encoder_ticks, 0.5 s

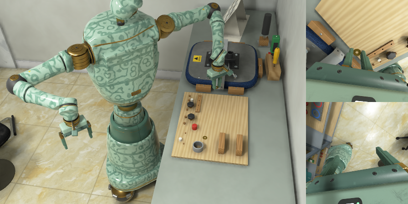R joints 94 87 -91 123 121 -105 69, 358 -407 202, -1 0 -100, 0 -100 0, 110. L joints 54 93 -73 126 98 -80 56, 313 425 108, 1 0 -100, -4 -100 0, 23. Torso joints 332. Base. Camera 1500 -602 1367, -67 35 -66, 51 86 -6
3114,3039,1016,3446,3426,852,2830,110,2668,3110,1216,3478,3167,1143,2686,23,332,0,0,2048

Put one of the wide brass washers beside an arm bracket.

3116,3039,1018,3446,3429,848,2833,110,2655,3345,1090,3436,3203,1369,2324,21,331,0,0,2048
